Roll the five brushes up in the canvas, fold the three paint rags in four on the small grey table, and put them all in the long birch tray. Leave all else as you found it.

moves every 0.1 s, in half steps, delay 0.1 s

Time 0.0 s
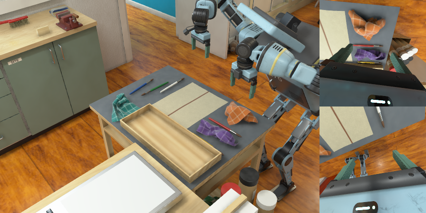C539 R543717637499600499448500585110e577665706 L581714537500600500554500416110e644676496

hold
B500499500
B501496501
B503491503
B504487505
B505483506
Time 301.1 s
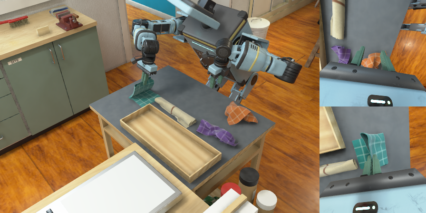C539 R464741600474596490435490575003e459697680 L557726570488598513575501566046e634699553

R516526482506500504500
R514524483504500505500
R513524484504498505500
R511520486503498503500
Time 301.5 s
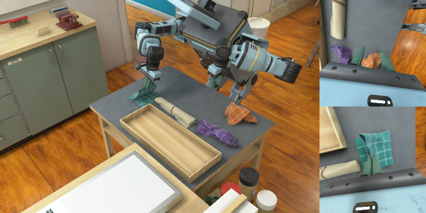C539 R468746596470595495435484575003e463699673 L557726570488598513575501566046e634699553

R509516490503500503500
R504508494
hold
hold
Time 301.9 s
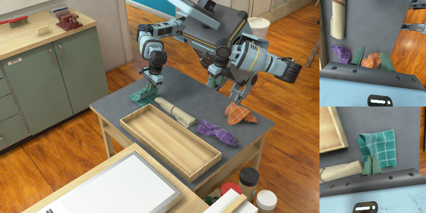C539 R470750594468595497435481574003e466700670 L557726570488598513575501566046e634699553

hold
R501510497503500503500
R504522494508500508500
R508532492511500510500
R508534492513500510500
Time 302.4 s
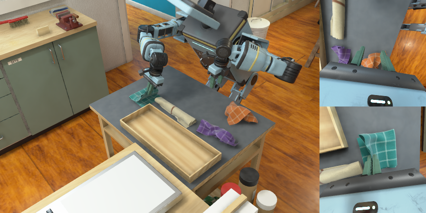C539 R470753593465594500436476573003e469702666 L557726570488598513575501566046e634699553

R506532493513500510500
R504526494508500509500
R503514497504500505500
R500504500
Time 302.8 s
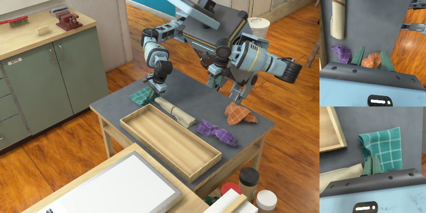C539 R471758592459591507438467571003e473705662 L557726570488598513575501566046e634699553

hold
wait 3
R500502500
hold
R500502500
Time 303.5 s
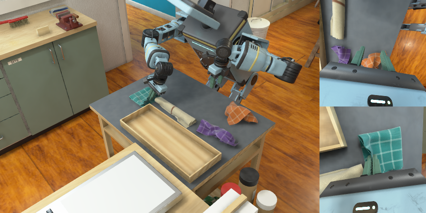C539 R471759592459591508438466571003e473705662 L557726570488598513575501566046e634699553

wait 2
R499500503500500500510e500492500
R497498503500500500515
R495494504
R495490504
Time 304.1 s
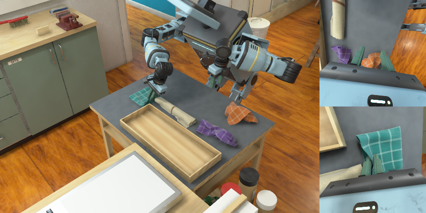C539 R471759592459591508438466571017e473704662 L557726570488598513575501566046e634699553

R501484502
R506476498
R509470496
R510466498500500500504
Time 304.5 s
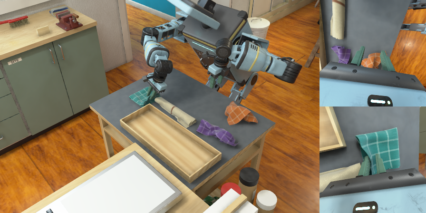C539 R471756592459591508438466571018e473702663 L557726570488598513575501566046e634699553

R517460504498500494500
R522456510493500490500
R527452517490500487500
R530450520487502486500e477472532
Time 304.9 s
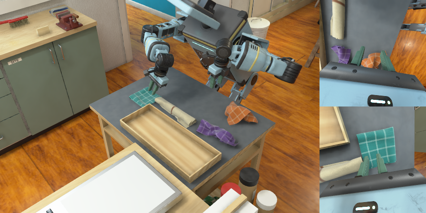C539 R475747593462592505437470572022e473698664 L557726570488598513575501566046e634699553

R532450519487502484500e478472534
R532454519488502481504
R527462517489500485500
R521470513491500489500
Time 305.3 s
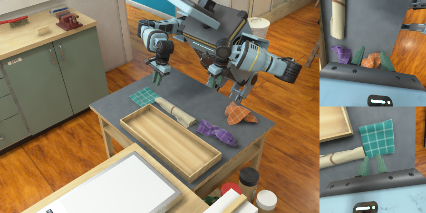C539 R481737597473596497435485574023e468693671 L557726570488598513575501566046e634699553

R511484506
hold
R500500500
R500500500
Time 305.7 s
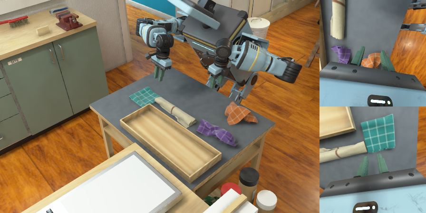C539 R484733599478597493434491575026e466692673 L557726570488598513575501566046e634699553

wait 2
L507506491499504498497
L514512477497510497500
L522518466497516497500
L526522460495518498500
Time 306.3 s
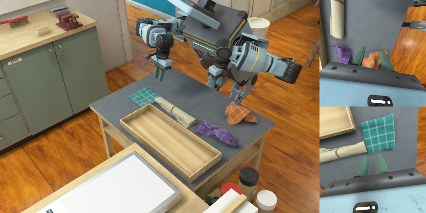C539 R484733599478597493434491575026e466692673 L558727567490599512578501563043e635700553

L529526452493522499500
L530528450492524497500
L532530449492524497500
L532530449492524497497
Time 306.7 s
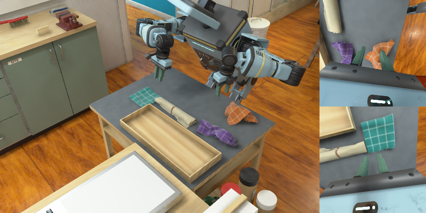C539 R484733599478597493434491575026e466692673 L565733558493599509587502550043e640704554

L532530449492524497500
L529532452494522496500
L526532460495520498500
L521532467495516498500
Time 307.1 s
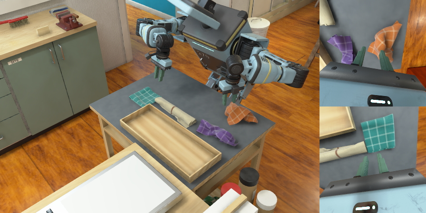C539 R484733599478597493434491575026e466692673 L572740547497600505594501534040e645708556

L515532478495512498500
L510534487495510498500
L508534492495508498500
L508536494497506499500
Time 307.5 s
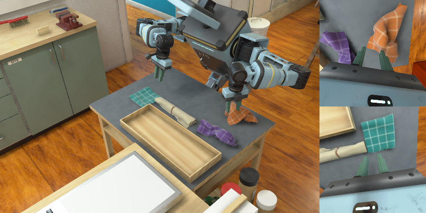C539 R484733599478597493434491575026e466692673 L575747542499600502597501524040e648710557

L507534495499506498500
L506532498499504498500
L502528499
L502524499
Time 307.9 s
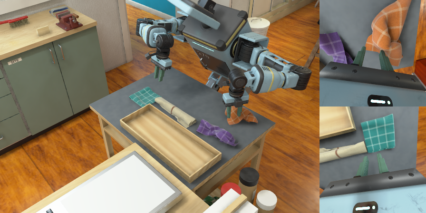C539 R484733599478597493434491575026e466692673 L577754541500600500598500520040e650712558

L503520501
L501520502
L501520502
L501518502
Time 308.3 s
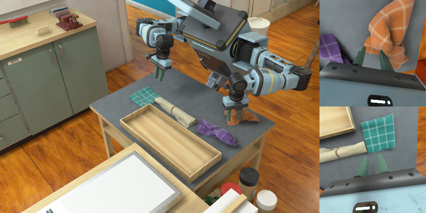C539 R484733599478597493434491575026e466692673 L577759541500600500598500520040e651713558

L500514500
L500510500
L500506500
hold
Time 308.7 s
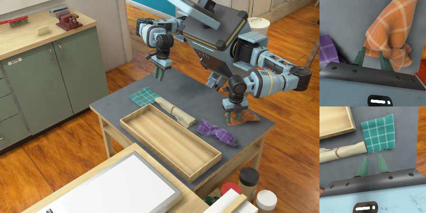C539 R484733599478597493434491575026e466692673 L577762541500600500598500520040e651714558

hold
L500502500
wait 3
L500502500500500500497
hold
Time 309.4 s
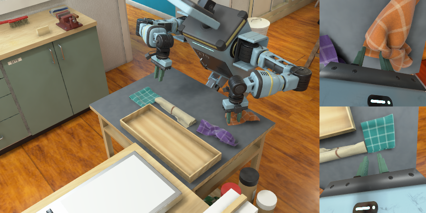C539 R484733599478597493434491575026e466692673 L577763541500600500598500520040e651714559

L500502500500500500497
hold
L500500500500500500497
hold
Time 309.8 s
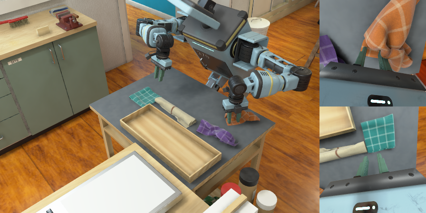C539 R484733599478597493434491575026e466692673 L577763541500600500598500520031e651714558

L500500500498500501497
hold
L500500500500500500497
hold
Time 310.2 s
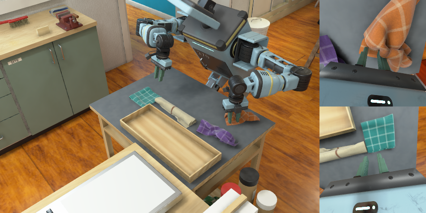C539 R484733599478597493434491575026e466692673 L577763541500600499598500520025e651714559

L500500500500500500497
hold
L500500500500500500497
hold
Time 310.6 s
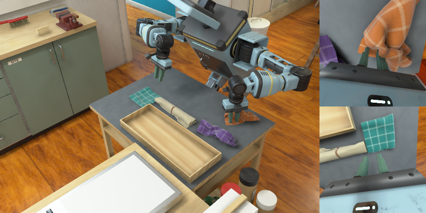C539 R484733599478597493434491575026e466692673 L577763541500600500598500520019e651714559

L499500498500500500497
hold
L500500500500500500497
hold
